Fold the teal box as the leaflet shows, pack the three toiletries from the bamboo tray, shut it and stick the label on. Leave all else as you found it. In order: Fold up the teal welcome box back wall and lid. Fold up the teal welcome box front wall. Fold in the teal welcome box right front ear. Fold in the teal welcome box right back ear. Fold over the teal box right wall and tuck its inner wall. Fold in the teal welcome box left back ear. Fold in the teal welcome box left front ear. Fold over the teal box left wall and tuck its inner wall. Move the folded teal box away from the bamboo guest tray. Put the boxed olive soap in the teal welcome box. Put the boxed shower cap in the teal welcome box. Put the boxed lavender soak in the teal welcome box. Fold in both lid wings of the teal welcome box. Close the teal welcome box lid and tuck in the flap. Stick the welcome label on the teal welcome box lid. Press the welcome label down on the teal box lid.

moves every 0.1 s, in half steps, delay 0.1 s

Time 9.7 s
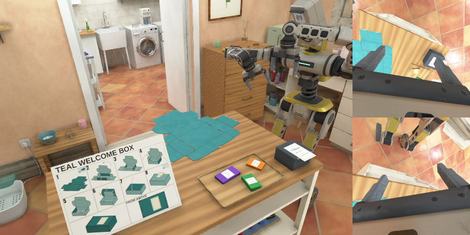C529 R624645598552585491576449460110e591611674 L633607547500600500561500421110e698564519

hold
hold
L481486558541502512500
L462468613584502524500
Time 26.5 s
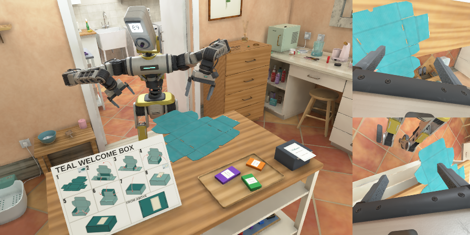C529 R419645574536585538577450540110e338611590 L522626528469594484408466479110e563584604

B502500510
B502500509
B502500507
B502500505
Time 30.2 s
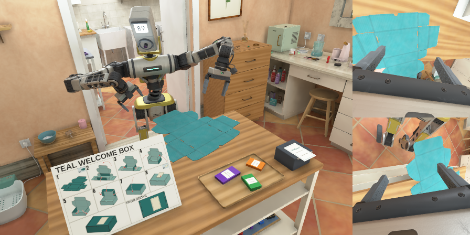C529 R434645563528585544568450553110e352611563 L543626536472594479413466463110e571584618

B502500508
B502500508
B502500507
B502500506
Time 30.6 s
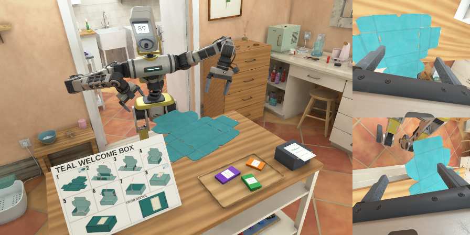C529 R436645562527585545567450555110e354611560 L546626537473594478414466461110e572584620

B502500506
B502500506
B501500505
B501500505
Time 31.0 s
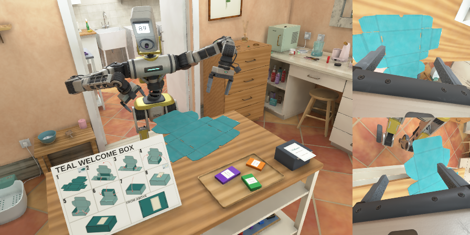C529 R438645561527585545566450556110e356611558 L548626538473594478415466460110e572584621

B501500504
B501500504
hold
B501500502
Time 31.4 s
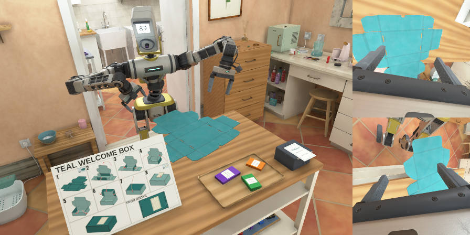C529 R439645560526585545566450557110e357611556 L550626539473594477415466459110e573584623

B501500502
hold
hold
B500500501
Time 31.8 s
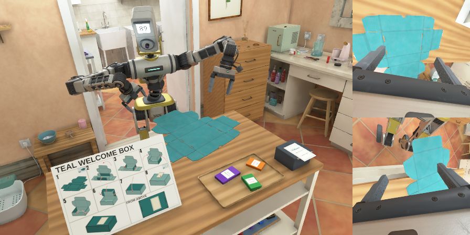C529 R439645560526585545565450557110e357611556 L550626539473594477416466458110e573584623

B501500503
B501500505
B502500506
B502500508
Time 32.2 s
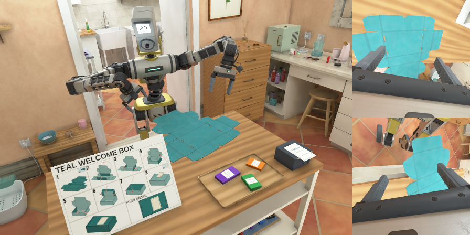C529 R440645559525585546565450557110e359611554 L551626540474594477416466458110e573584624

B503500510
B504500512
B504500514
B504500515
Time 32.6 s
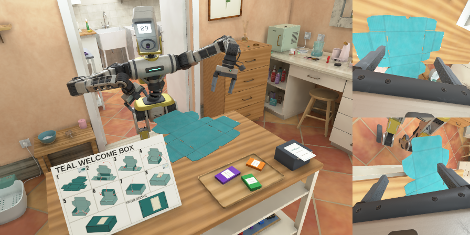C529 R443645558524585546563450559110e361611551 L554626541474594476417466455110e574584626

B504500516
B505500517
B505500517
B505500517
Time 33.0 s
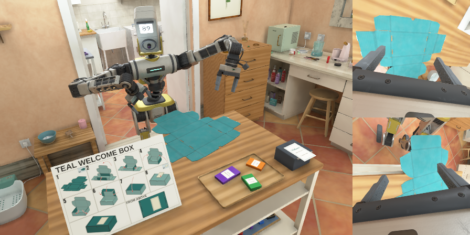C529 R448645555522585548560450562110e367611543 L560626545476594475420466451110e575584631

B505500517
B505500517
B504500517
B504500516
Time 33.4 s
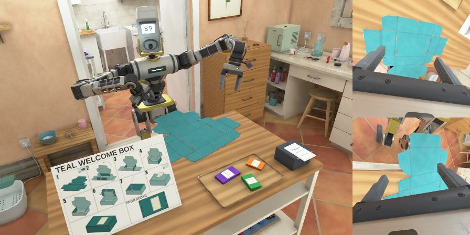C529 R453645553519585549557450565110e373611537 L566626549477594474422466447110e577584635

B504501515
B504501513
B503500511
B503499510
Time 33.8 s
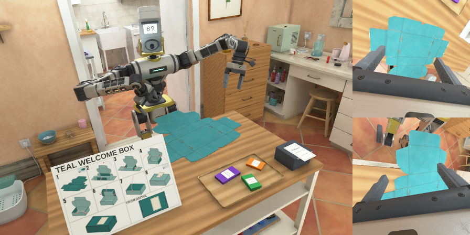C529 R457645552517585549554450568110e377611534 L570626552478594473424466444110e577584638

B502500508
B502500506
B501500504
hold
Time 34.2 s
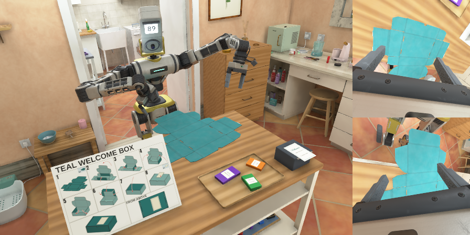C529 R460645551516585550552450569110e381611530 L573626554479594472426466442110e578584641

B501500502
B502500506
B503500511
B504500513
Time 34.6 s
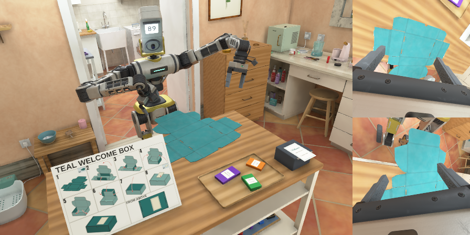C529 R461645551516585550552450569110e382611530 L573626555479594472426466441110e578584641

B504500513
B503500512
B502500509
hold
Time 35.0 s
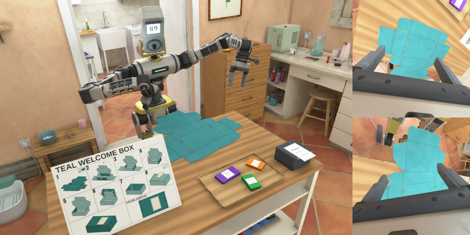C529 R465645550514585551549450571110e386611526 L577626558480594471429466439110e578584644

hold
hold
R493534534509502495490 L486546477498502502460
R486570567517504489500 L474592453496504502460
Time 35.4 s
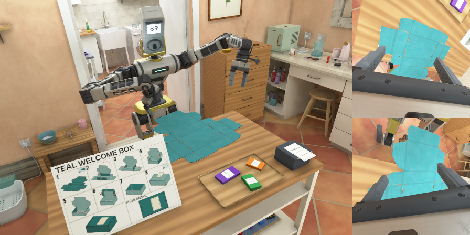C529 R465646550514585551548449571110e386613525 L578627558480594471429466438110e579585644

R483586581519506486500 L469612443496504502460e506532454
R483584581519506486500 L467608443496504504460e501530450
R483582581519504486500 L467610443494504503460e499536444
R483582579519504486500 L469612443494504501465e497544442
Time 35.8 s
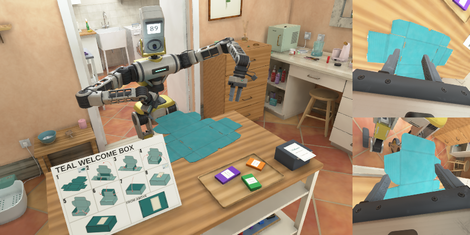C529 R462664568524575562545435561100e376622531 L571650546477592469428463442025e579592633

R485578577519504488500 L471610443494504501500e493548439
R487574573517506489500 L469610443494504501500e489556439
R498562562511504493500 L472604449494504501500e487558443
R507550551505502494500 L478596458496502502500e484556450
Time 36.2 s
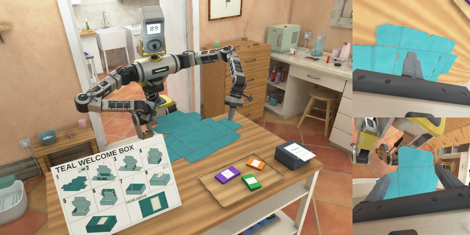C529 R459680584532564570541424550100e373629535 L564674534474591467427459445000e577604620

R516540544502500498500 L488580475e487546465
R520536540 L495566489498500500500e493540483
R521534536 L500556496e497534492
R519530534 L500552498e495532491
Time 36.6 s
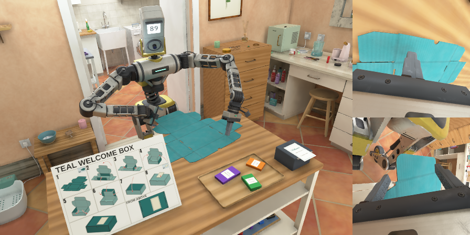C529 R462688592533562571540423549100e378635533 L562689530473590466427458447000e575611615

R510518521 L500532500e497518494
Le498504496
R500502498 L500514502
hold
